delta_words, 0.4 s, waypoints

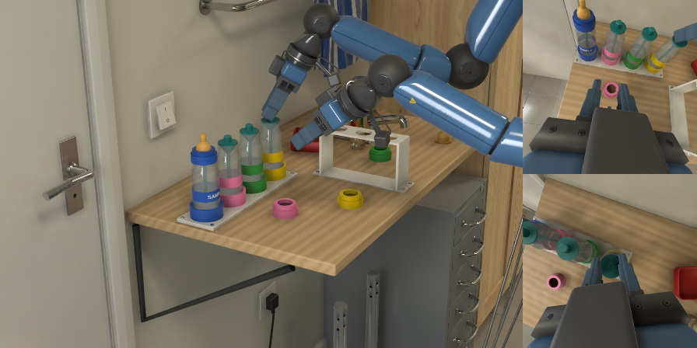R 5 572 1801, -50 87 2, 3 0 100, 29. L 68 552 1564, -65 64 41, 53 0 85, 29. Base. Camera 731, -1 37 93, 100 2 0

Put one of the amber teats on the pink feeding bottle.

R right 8 up 17 away 4 cw 3 L right 0
